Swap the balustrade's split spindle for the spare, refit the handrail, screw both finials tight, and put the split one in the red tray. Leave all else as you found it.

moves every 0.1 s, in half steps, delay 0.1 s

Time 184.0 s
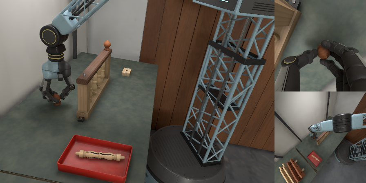C529 R429625447500600500412500452031t500482672i530510673m500536680r470509673e515477443

R500408500502446499500t500511497i500503502m500475494r500503502e509418495
R500402500502440499500t500508498i500504502m500477495r500504502e510418497
R500400500502440499500t500506499i500504502m500479495r500505502
R498398501502440499500t500504498i500504501m500481495r500505501
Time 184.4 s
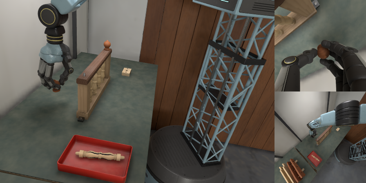C529 R429605447499600500439499421032t500480674i530512675m500535680r470511675e517458443

R500400503502440499500t500503499i500505501m500483496r500505501
R501402502502440499500t500502499i500505501m500485496r500504501e513420513
R503404497502436499500t500504499i500503501m500483496e516424513
R511412494502430499500t500508497i500500501m500482495r500500501e517424517
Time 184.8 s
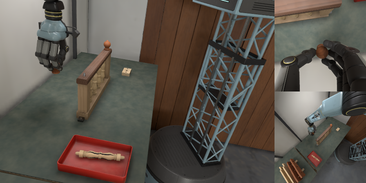C529 R429583447499600500481500402033t500475676i530518676m500532679r470517676e520439446

R518424493502426499500t500512496i500498499m500482495r500498499e517428520
R528446490502420499500i500497499e517436520
R538464484502414499500r500498499e515442518
R547482479502412499500e514450517
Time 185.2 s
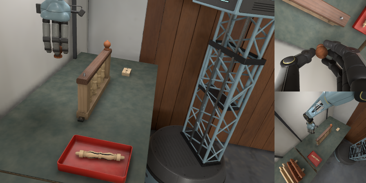C529 R434569445499600500539500408032t500475676i530516676m500531679r470515676e523424451

R552496478502412499500e511460517
R555504478502414499500e510464518
R555504478502414499500e507466520
R555504478502414499500t500510497e502468527
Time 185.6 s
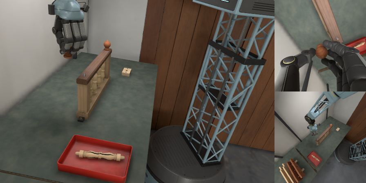C529 R446568440499600500588501452032t500475676i530515676m500531679r470515675e525415455

R555504478499418498500e488468549
R546502480499428498500i500501500e476472565
R537502485500442500500e473480564
R525500490500458500500e478488549
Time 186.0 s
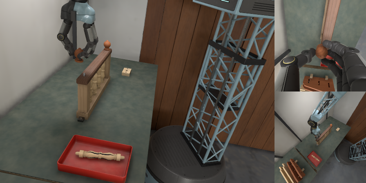C529 R456569435499600500600501509032t500475676i530516676m500531679r470515675e522409466

R519502492499474498500e484494534
R509500495499488498500e490498519
Re494502508
hold
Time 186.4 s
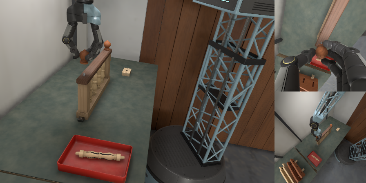C529 R460569434499600500596501526032t500475676i530516676m500531679r470515675e520408470

R500500500500500500500
R500502500
R501510502
R501520502e487514506
R501532502e478524511
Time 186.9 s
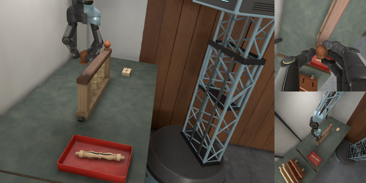C529 R460570434499600500596501527032t500475676i530516676m500531679r470515675e519409471

R501540502e475528513
R501536502e478526511
R502526499e484520508
R500516500e488514507
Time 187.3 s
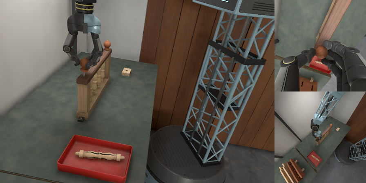C529 R460578434500600500596500527032t500475676i530516676m500531679r470515675e514414473

R501510502e489510509
R501508502500510500500e492506509
R500506500500522500500
R500504500500538500500
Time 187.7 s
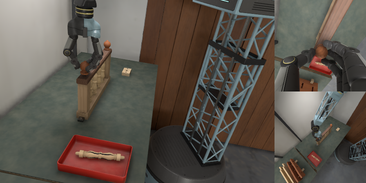C529 R460581434500600500598500521032t500475676i530516676m500531679r470515675e512417474

R501502502500552500500
R501500502500564500500
R500500503500568500500
R500502503500560500500
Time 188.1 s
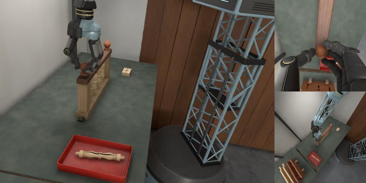C529 R460581434500600500598500480032t500475676i530516676m500531679r470515675e515417469

R500502503500546500500
R501500502500526500500
hold
hold
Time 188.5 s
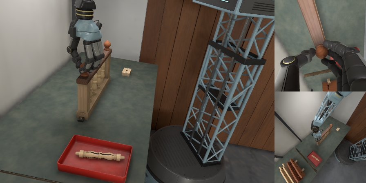C529 R460582435500600500588500452032t500475676i530516676m500531679r470515675e516417466

hold
R498502501500500500500
R498506501500502500500
R500506503500508500500e504502492
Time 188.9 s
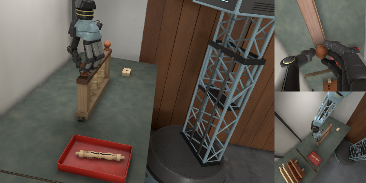C529 R460582435500600500588500452032t500475676i530516676m500530679r470515675e516418466

R501502504500516500500e505502488
R501502504500530500500
R501502504500544500500
R503502503500568500500
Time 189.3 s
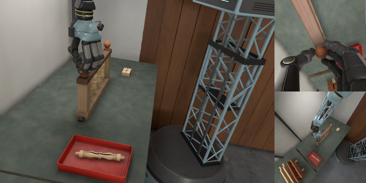C529 R460582435500600500578500438032t500475676i530516676m500530679r470515675e518418464

R504502505500590500500
R505502503501600502500e533504449
R505502503501602502500
R505502503500602500500e533510449
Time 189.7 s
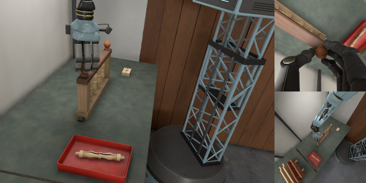C529 R461582435500600500523500403032t500475676i530516676m500531679r470515675e523418455

R504502502500602500500
R506502501500602500500
R506502501500602500500
R504502499500602500500e535520448
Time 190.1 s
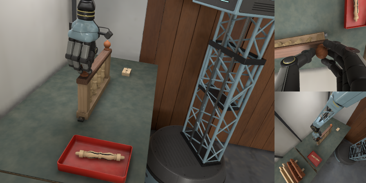C529 R461582435500600500449499414032t500475676i530516676m500531679r470515675e530421446

R504502499500602500500t500509497m500484495
R504502499500600500500
R503502497500596500500m500482495r500501500
R502500499500594500500e533528455
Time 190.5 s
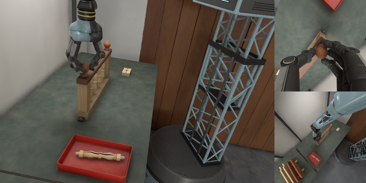C529 R462582435500600500407499464033t500475676i530516676m500531679r470515675e535424438

R502500499500594500500t500510497i500499500m500481495r500500501
R500500497500592500500
R499500498500588500500
R500500500500588500500e532536460
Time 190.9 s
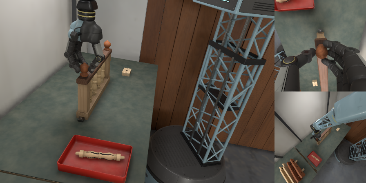C529 R462582434500600500409500542032t500475676i530516676m500531678r470515676e542431428

R498500501500588500500t500509497m500484496e534540459
R498500501500586500500i500501501m500485496r500501500
R498502504498586501500t500508498e519528476
R498500504498586501500i500502500
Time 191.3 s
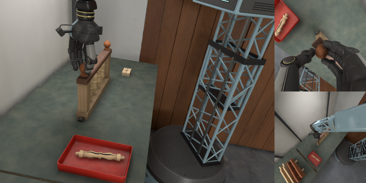C529 R461582433500600500454500589033t500475676i530516676m500531679r470515676e548438421

R501500504500584500500t500508498i500501500m500485496r500501500
R501502504500584500500e516526482
R499502506500584500500
R501502504500584500500
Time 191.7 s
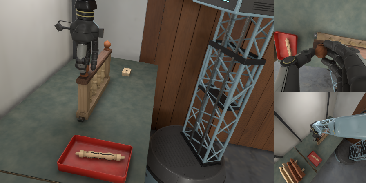C529 R461582434500600500508500600032t500473677i530517676m500529678r470516676e551441419

R502502506500580500500t500511497e516524484
R502502506500552500500
hold
R502502506502504499500
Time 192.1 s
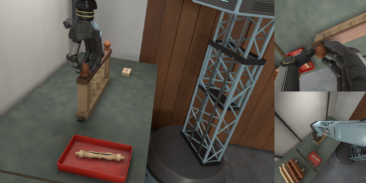C529 R461582434499600499559501581032t500472677i530517676m500528678r470516677e553446416

hold
hold
R504502505500496500500t500509497m500490497
R504502505500494500500t500504499m500496499
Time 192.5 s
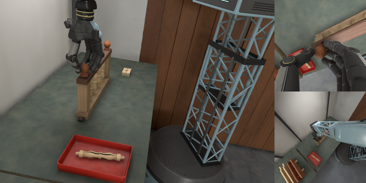C529 R461582434500600500560501580032t500472677i530517676m500528678r470516677e553446416

R503502503502488499500t500499500m500501500
R503502503502482499500i500501500r500501500
R501502504500472500500i500502500m500501500r500502500
R501502504500458500500t500500499m500501500r500502500
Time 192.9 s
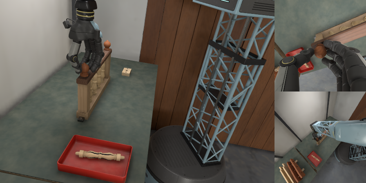C529 R461583434500600500551500586036t500470677i530518676m500529678r470517677e552444417

R501500504502434499500t500498500i500503500m500503500r500503500e465452537
R501500502502412499500t500495499i500509501m500506500r500509501e435416572
R498498501500404500500t500493499i500513501m500508500r500514501e428412589
R497496500500404500500i500511501m500505500r500512501
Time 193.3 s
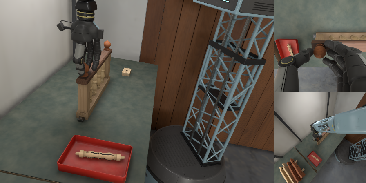C529 R461583435500600500499500600043t500466677i530524677m500533678r470523677e541430430

R500496497500406500500t500498500m500502500
R502498496500406500500t500501500m500499500
R498500501500406500500i500502500m500498499r500502500
R498500504502406499500m500497499
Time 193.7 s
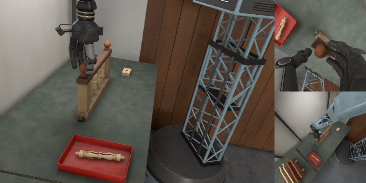C529 R461583434499600500440500580050t500463676i530532678m500536679r470532678e536425437

R500500500502402499500m500498500
R502500499500400500500
R501500502500398500500
R500498503502396499500
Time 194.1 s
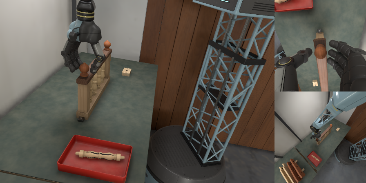C529 R461583434499600500400499508047t500464676i530533678m500534678r470533678e528420448

R500498500502394499500
R500500500500394500500
R498500501500392500500
R500500500502392499500
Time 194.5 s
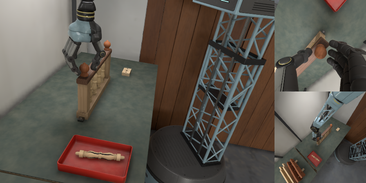C529 R461583434499600500426499433047t500464676i530533678m500534678r470533678e521418459

R500500500502392499500e473498543
R500500500500394500500
R500500500499394498500
R501498502502392499500
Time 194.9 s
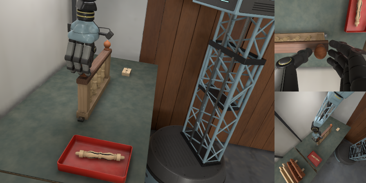C529 R461583434499600500499500400047t500464676i530533678m500534678r470533678e515418469

R500500500500392500500
R502500499500392500500
R500500503500394500500e475508545
R501500502500394500500
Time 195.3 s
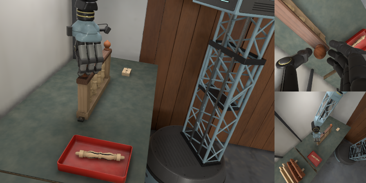C529 R461583434499600500566501425047t500464676i530533678m500534678r470534678e510418477

R502500499500392500500
R500502500502394499500
R498500501500400500500t500502500m500499500
R500502500500434500500t500505500i500496501m500495500r500496501
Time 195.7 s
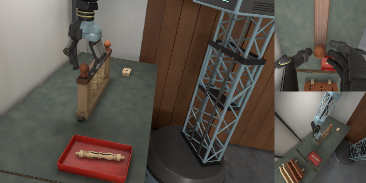C529 R461583434500600500600500506047t500464676i530533678m500534678r470534678e503422490

R503504500500478500500t500509500i500493501m500492500r500493501
R502504499500506500500t500511500i500490500m500489500r500490500
R500502500500516500500t500506500i500494500m500495500r500494500
R501500502500526500500t500499500i500494500m500499500r500494500
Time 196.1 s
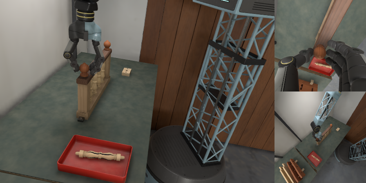C529 R461583434500600500597500524034t500470677i530527678m500527678r470527679e502423491

R501502502500538500500t500511497i500496499m500494498r500496499
R501502502500562500500t500522492i500491497m500488496r500491497
R500500500499588498500t500529488i500489495m500485495r500489495
R503500500499602498500t500525490i500492497r500492497
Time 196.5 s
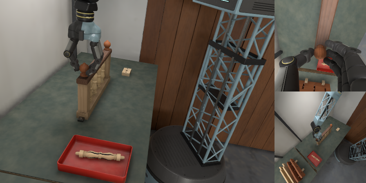C529 R460583435500600500599500484031t500473676i530518676m500527679r470518677e505421485

R506498501500606500500t500523491m500482495r500495499e531484443
R506498498500606500500t500520492r500499500
R506498498500608500500t500518494i500501501r500501501
R505496496500608500500t500516494i500502501m500482495r500502501
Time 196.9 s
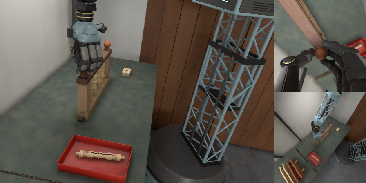C529 R460584435500600500558500418030t500475675i530513674m500529679r470512675e511419475

R505498496501608502500t500515495i500503501m500484496r500503501
R503498495501608502500t500513496m500486497
R502498496500608500500t500512496i500502501m500484496r500503501
R500498497500608500500i500502501m500485496
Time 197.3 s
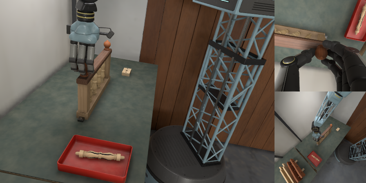C529 R461584435500600500480500402031t500474676i530515675m500529679r470515676e517418465

R499498496500608500500t500512496
R499498496498606501500e535506445
R499498498498606501500
R499498498500608500500t500512496
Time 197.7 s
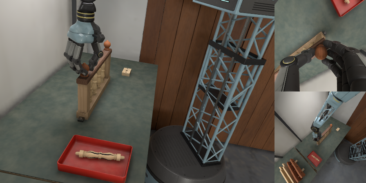C529 R461584434500600499415500448031t500474676i530516676m500529679r470516676e524419454

R497498500500608500500
R497498500500604500500
R497498503500602500500
R497498503500602500500
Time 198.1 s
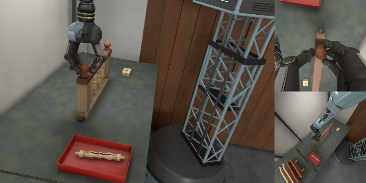C529 R461584434500600500401500516031t500474676i530517676m500529679r470516676e529421446

R498498504501600502500
R498498504501596502500
R499496506500594500500
R499498506500594500500e529522463
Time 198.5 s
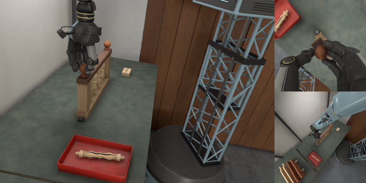C529 R461584434500600500447500585031t500474676i530517676m500529679r470516676e536427435

R501498507500592500500
R502496506500592500500t500512496i500501500m500487496r500501500e529526463
R502498506500592500500e535532458
R502498506500590500500
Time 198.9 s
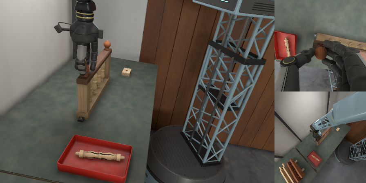C529 R460584434500600500515500599031t500473676i530517676m500528679r470517676e543433427

R504496505500576500500t500507498m500493498e525520474
R504498505500548500500t500501500m500499500
R504498505500522500500t500499500m500501500
Ri500501500r500501500
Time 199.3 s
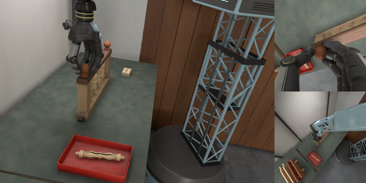C529 R460584434500600500558500581033t500472677i530517676m500529679r470517676e546437423

Rt500500499m500501500
R503498503500500500500t500500499i500502500m500502500r500502500
Rt500497499i500505500m500505500r500505500
Rt500494499i500512501m500507499r500512501
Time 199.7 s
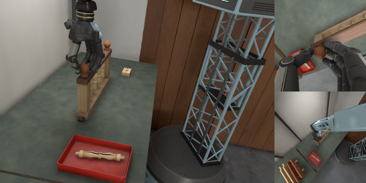C529 R461583434500600500560500580039t500469676i530520676m500531679r470520676e546436423

Rt500493499i500512501r500513501
R500500500t500495499i500510501m500502499r500510501
R500500500500496500500t500499500i500505501m500499500
R500500500500478500500i500503501m500498500
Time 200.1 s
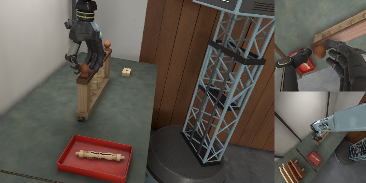C529 R461583434500600500559500581049t500463676i530532677m500535678r470532677e546436424

R500500500500456500500
R500500503500434500500e471470534
R500500503502418499500r500501501
R498498501500410500500
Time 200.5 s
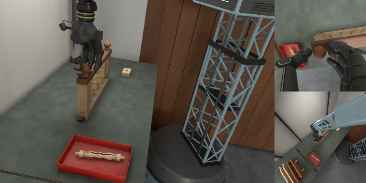C529 R461583434500600500524500597047t500464676i530533678m500534678r470533677e543433427

R502500499500408500500
R500498500500406500500
R498498501502406499500
R498498501500406500500
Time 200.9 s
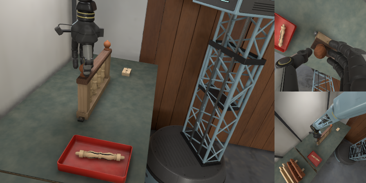C529 R461583434500600500447500585047t500464676i530533678m500534678r470534678e535425437

R500500500500404500500
R500500500500402500500
R500500500502400499500
R501500502502398499500
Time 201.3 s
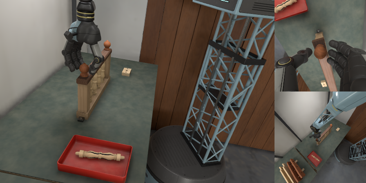C529 R461583434500600500403500526047t500464676i530533678m500534678r470534678e528421446

R500498500500396500500
R501498502500394500500
R500500503500392500500
R500500500502392499500
